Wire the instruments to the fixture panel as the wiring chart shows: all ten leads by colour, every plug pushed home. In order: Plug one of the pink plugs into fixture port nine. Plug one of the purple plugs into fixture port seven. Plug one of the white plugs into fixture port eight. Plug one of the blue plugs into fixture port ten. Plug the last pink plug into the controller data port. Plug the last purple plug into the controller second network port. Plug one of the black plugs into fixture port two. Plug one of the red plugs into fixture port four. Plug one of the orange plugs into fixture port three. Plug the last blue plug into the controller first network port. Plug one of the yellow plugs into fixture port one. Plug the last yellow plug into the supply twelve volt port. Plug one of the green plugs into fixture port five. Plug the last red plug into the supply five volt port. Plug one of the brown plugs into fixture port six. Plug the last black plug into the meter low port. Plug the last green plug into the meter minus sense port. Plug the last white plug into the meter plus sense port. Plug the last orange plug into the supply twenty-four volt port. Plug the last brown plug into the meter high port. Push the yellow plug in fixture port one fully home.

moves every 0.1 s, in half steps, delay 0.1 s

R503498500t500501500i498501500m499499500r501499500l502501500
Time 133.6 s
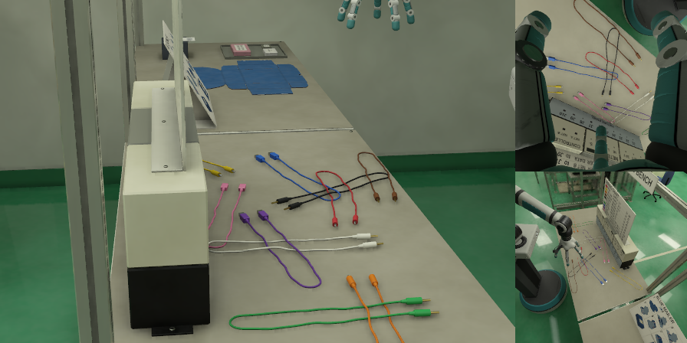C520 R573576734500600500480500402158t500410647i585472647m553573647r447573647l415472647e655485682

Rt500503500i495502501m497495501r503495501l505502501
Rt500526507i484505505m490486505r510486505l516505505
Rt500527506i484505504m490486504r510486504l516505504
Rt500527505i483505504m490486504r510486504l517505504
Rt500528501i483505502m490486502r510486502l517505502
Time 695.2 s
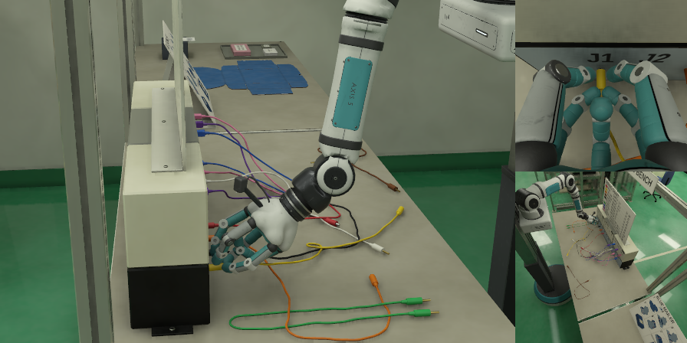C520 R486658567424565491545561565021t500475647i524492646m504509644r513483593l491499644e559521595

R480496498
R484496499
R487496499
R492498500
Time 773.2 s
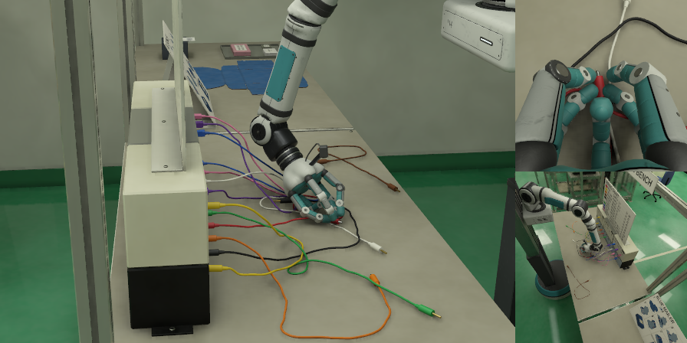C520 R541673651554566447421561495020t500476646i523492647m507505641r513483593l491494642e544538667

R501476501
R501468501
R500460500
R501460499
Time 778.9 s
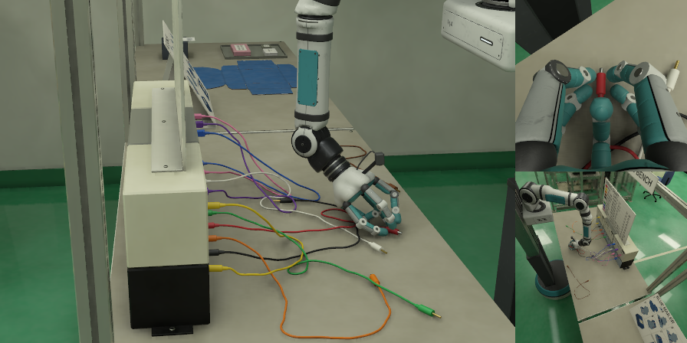C520 R570672638565565460424562478027t500476646i523492647m513514647r513483593l483492647e540530659

Rm487491492l513509492
hold
Rm493496495l505505495
Rm493499498l502507498
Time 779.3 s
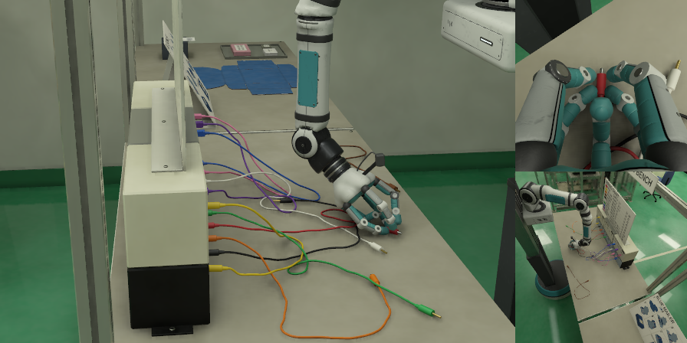C520 R571673638564565460424561478022t500476646i523492647m508509644r513483593l489495644e540531659

Rm492499498l501507499
Rm492499497
Rl501506499
hold
hold
Rm491489491l513505491
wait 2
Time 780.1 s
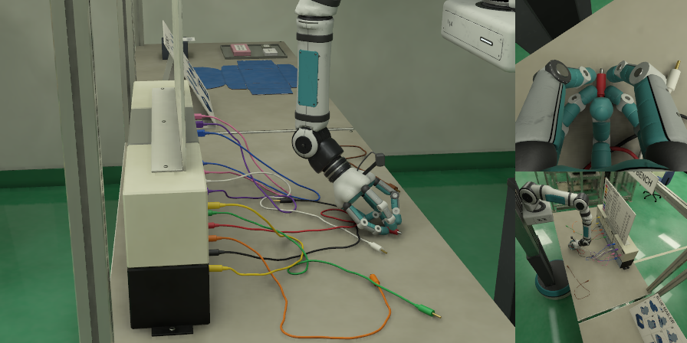C520 R571673638564566460424561478022t500476646i523492647m508508644r513483593l489495644e540531659

Rm491491492
Rm490492493l511507493
hold
hold
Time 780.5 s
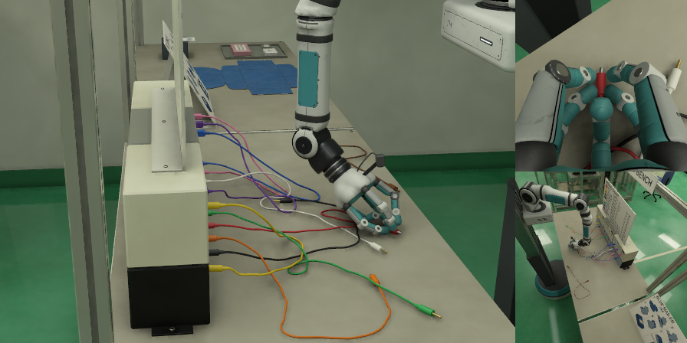C520 R571673638564566460424561478022t500476646i523492647m508507643r513483593l490494644e540531659

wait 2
R503492500
R503484500
R503476500
R501470499
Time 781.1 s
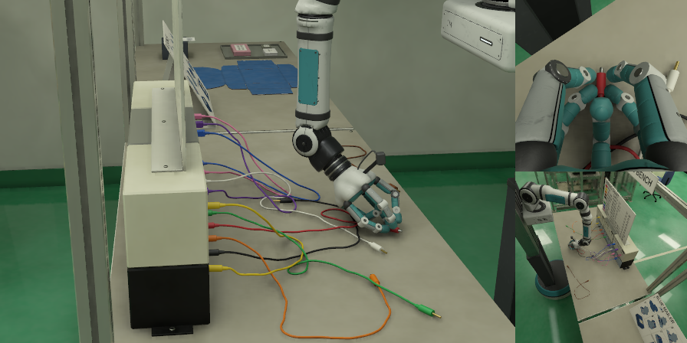C520 R571671638564566460424561478022t500476646i523492647m508507644r513483593l490494644e540528659

R500464500500498500500
R501462501
R503468500
R503478500
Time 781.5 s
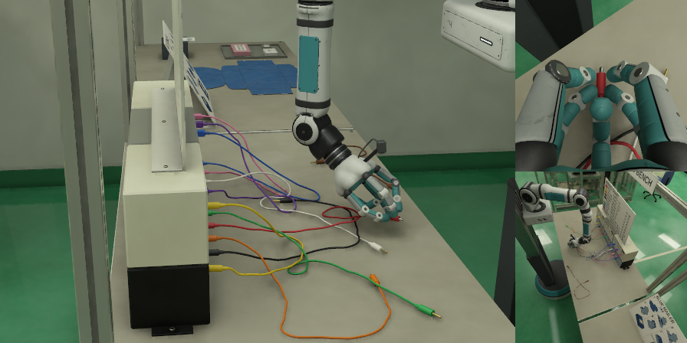C520 R571663638564566461424561478022t500476646i523492647m508507644r513483593l490494644e540520659

hold
hold
hold
hold
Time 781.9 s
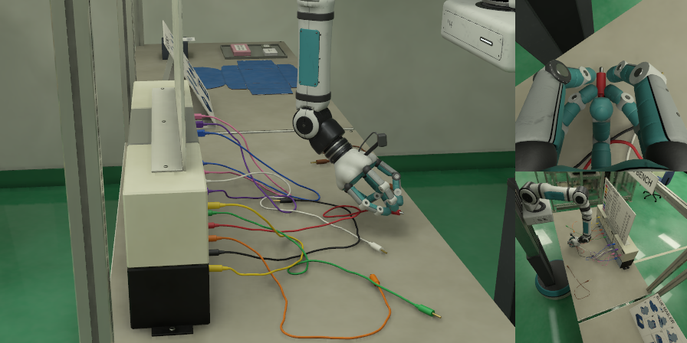C520 R571662638564566461424561478022t500476646i523492647m508508644r513483593l490494644e540519659

R497490503500504500500
R492478506500508500500
R485462508500512500500
R479450511500516500500
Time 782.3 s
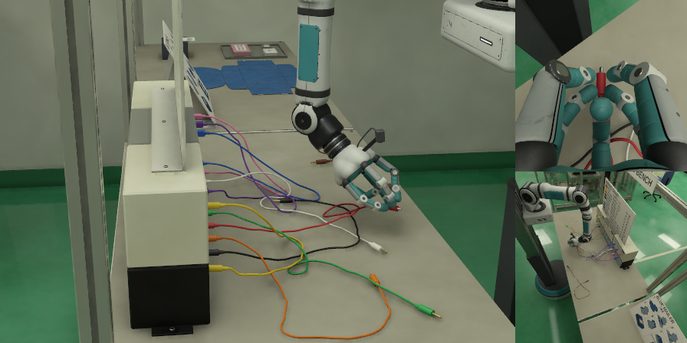C520 R569657638562566458423561482022t500476646i523492647m508508644r513483593l490494644e541515661

R472438515499522501500
R464430518499528501500
R454428520499534499500
R447432519499542499500
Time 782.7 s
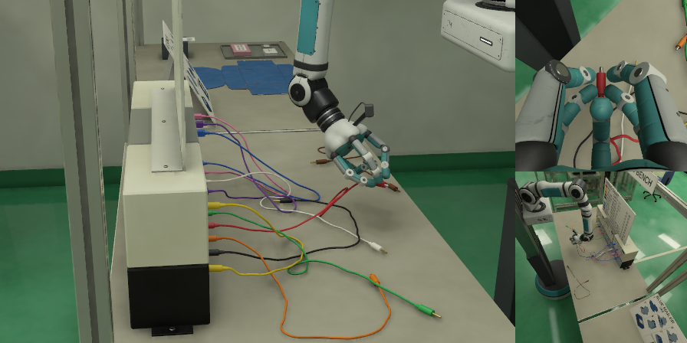C520 R560643642552566446421561498022t500476646i523492647m508508644r513483593l490494644e547502667

R436436519500550500500
R429438518500556500500
R424440517499560499500
R424442517500562500500
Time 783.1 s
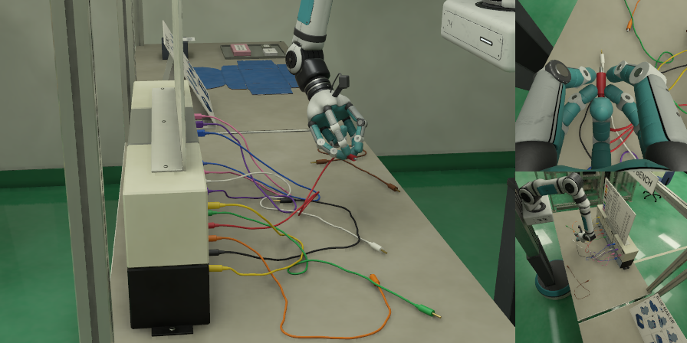C520 R546631645530566431425561526022t500476646i523492647m508508644r513483593l490494644e553494672

R430448517499556501500
R441456514499548501500
R458468507499534501500
R475478504500522500500
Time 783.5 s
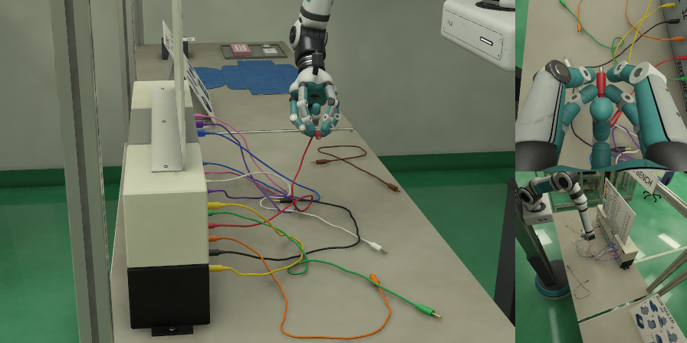C520 R530620648500566425442561553022t500476646i523492647m508508644r513483593l490494644e560484674

R490490502500512500500
R500496500
hold
hold
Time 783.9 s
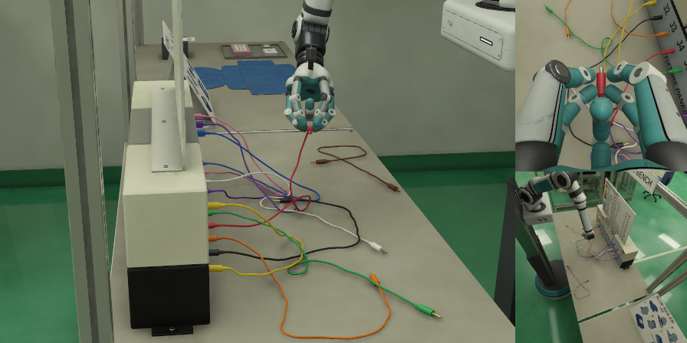C520 R528619648496566425445561556022t500476646i523492647m508508644r513483593l490494644e561483674

hold
B499502500
B498507500
B495513500
B493520500
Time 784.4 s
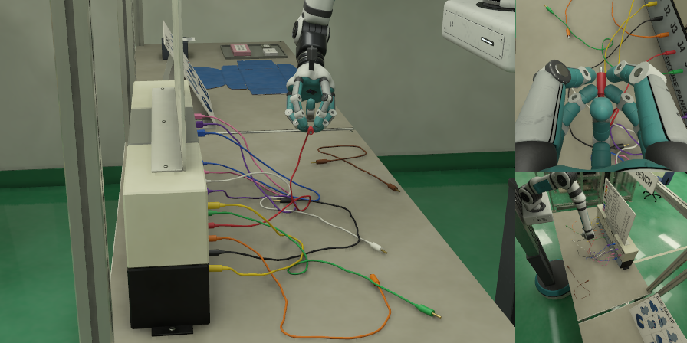C520 R529619646496566425445561556022t500476646i523492647m508508644r513483593l490494644e562483672

B490527500
B488533500
B486538500
B485543500
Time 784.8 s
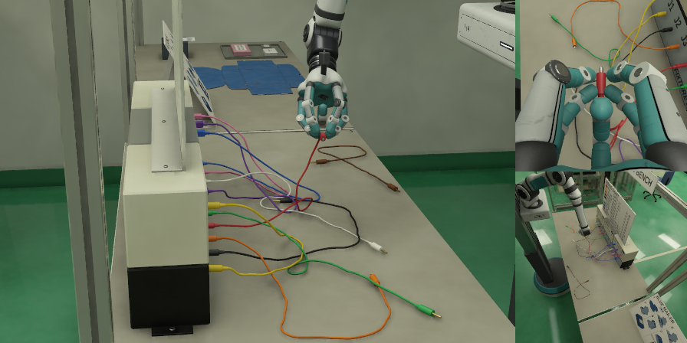C520 R536619632496566425444561556022t500476646i523492647m508508644r513483593l490494644e569482659

B484547500
B482550500
B481553500
B480556501
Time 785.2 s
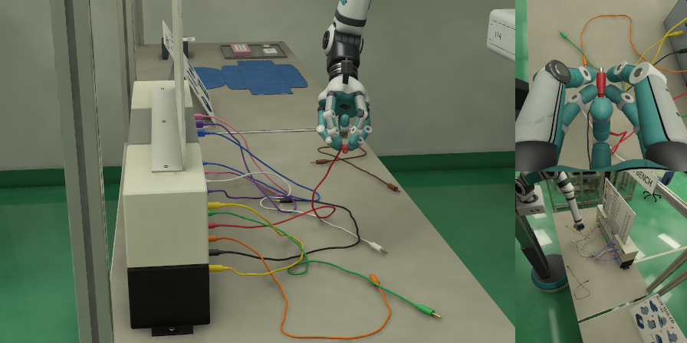C520 R546619612496566425444561556022t500476646i523492647m508508644r513483593l490494644e579483638

B480557501
B479558500
B479557500
B480556500
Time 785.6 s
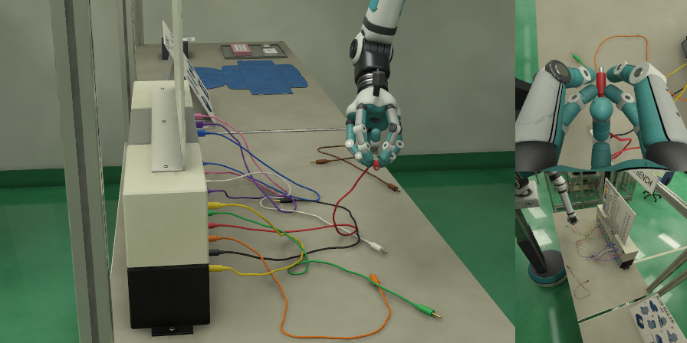C520 R557619591496566425444561556022t500476646i523492647m508508644r513483593l490494644e588483620

B481554500
B482551500
B483548500
B484544500
